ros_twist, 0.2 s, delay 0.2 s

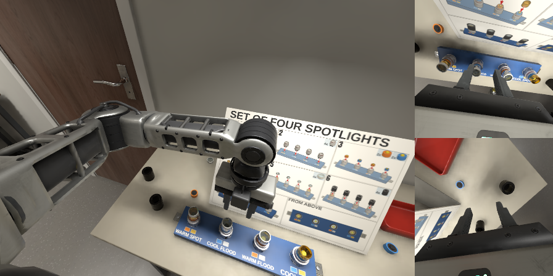R 290 -410 112, 0 0 -100, -68 -73 0, 54. L 317 1 116, -5 1 -100, -11 -99 0, 44. Base. Camera 120 23 508, 71 20 -67, 27 -96 0

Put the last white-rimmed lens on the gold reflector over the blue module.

right_twist: {linear: {x: 0.000, y: 0.000, z: 0.000}, angular: {x: 0.00, y: 0.00, z: 0.00}}
right_gripper: {position: 0.054}
left_twist: {linear: {x: 0.117, y: 0.206, z: -0.015}, angular: {x: 0.03, y: 0.14, z: -0.12}}
left_gripper: {position: 0.044}
cmd_vel: {linear: {x: 0.000, y: 0.000}, angular: {z: 0.00}}
